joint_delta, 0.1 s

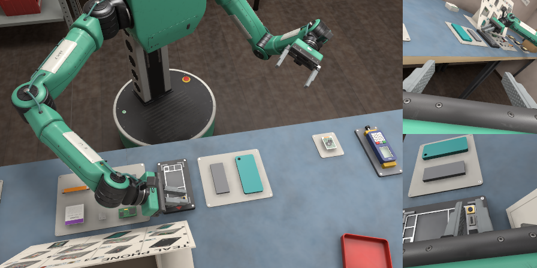R joints 88 59 -90 70 -39 58 -69, 741 -374 854, 37 75 -55, 90 -44 0, 19. L joints 32 22 0 108 -92 79 -15, 615 175 914, 36 -92 -19, -85 -40 34, 110. Torso joints 432. Base. Camera 1087 -582 1755, -45 35 -82, 60 80 2

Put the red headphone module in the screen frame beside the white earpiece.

R508504501503497506507500 B500500500
